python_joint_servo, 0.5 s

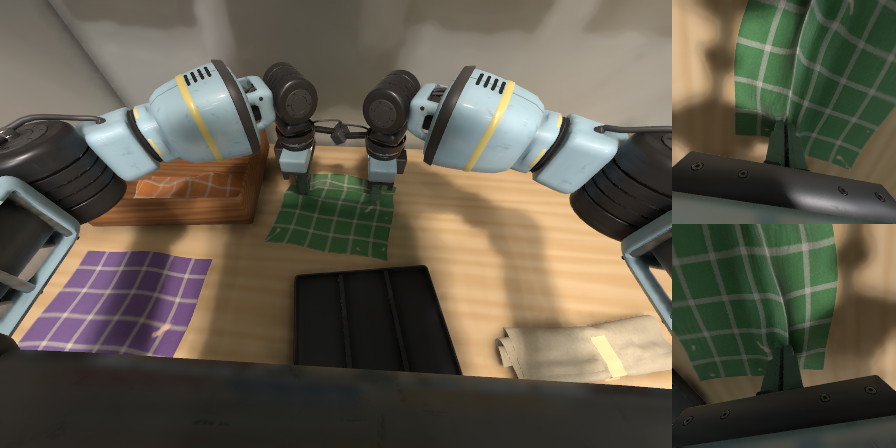R joints 117 17 -88 79 84 -89 -25, 575 -64 31, 2 -1 -100, 100 -5 2, 2. L joints 115 20 -85 78 83 -91 -35, 588 95 32, 1 -1 -100, -100 5 -1, 2. Torso joints 340. Base. Head 3 55. Camera 208 4 430, 57 3 -82, 5 -100 0
right.servo_j([2.036, 0.296, -1.539, 1.386, 1.463, -1.559, -0.435])
right.gripper.move(0.002)
left.servo_j([2.001, 0.354, -1.476, 1.363, 1.443, -1.587, -0.617])
left.gripper.move(0.002)
torso.move(0.340)
base.move(0.000, 0.000, 0.000)
head.move(0.053, 0.960)

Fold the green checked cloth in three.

right.servo_j([2.072, 0.340, -1.529, 1.554, 1.418, -1.575, -0.289])
right.gripper.move(0.006)
left.servo_j([2.026, 0.429, -1.456, 1.547, 1.407, -1.585, -0.531])
head.move(0.054, 0.959)
